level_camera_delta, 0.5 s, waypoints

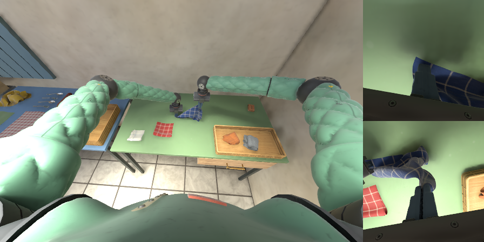R 140 668 651, 0 100 0, 100 0 -6, 2. L -46 853 713, 0 100 0, 100 0 2, 0. Base. Head 0 52. Camera 1666, 0 80 61, 100 0 0

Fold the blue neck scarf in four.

R493521443500500500498 L499502500500500500500 B500500500 E501500
